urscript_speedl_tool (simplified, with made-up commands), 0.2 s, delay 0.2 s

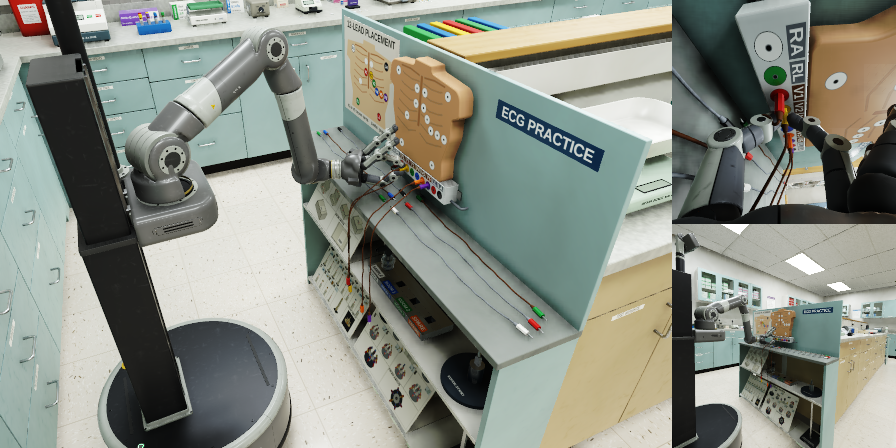R 174 720 1359, 100 -1 -4, -2 -98 -20, 4, tips 0 -14 175, 30 127 154, 0 13 178, -30 127 155. Base. Camera 1580, -1 56 83, 100 2 0

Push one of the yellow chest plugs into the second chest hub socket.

speedl(in_tool([-0.007, -0.001, -0.009, 0.00, 0.00, 0.00]), a=5)
rq_move(248)
set_thumb([0.000, -0.176, 0.073])
set_index([0.000, -0.018, 0.013])
set_middle([0.000, 0.216, 0.118])
set_ring([0.000, -0.010, 0.010])
set_base([0.000, 0.000, 0.00])
